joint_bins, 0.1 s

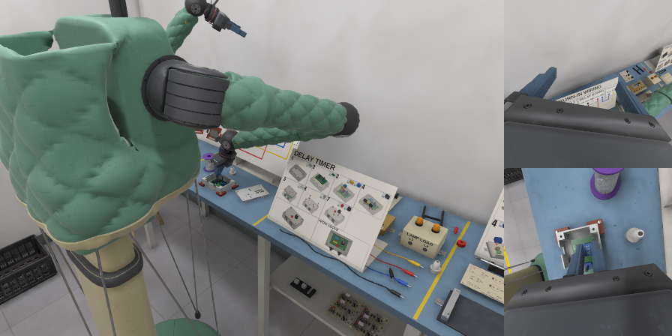R joints 73 14 -114 108 -125 43 17, 525 214 67, 0 46 -89, 100 -1 0, 15. L joints 50 47 -18 128 -118 83 16, 728 245 656, 74 -45 -51, -56 -82 -9, 110. Torso joints 867. Base. Camera -373 -815 840, 65 59 -49, 67 -74 -1

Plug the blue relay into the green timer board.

127 128 128 127 128 128 128 0 128 128 128 128 128 128 128 255 128 128 128 128
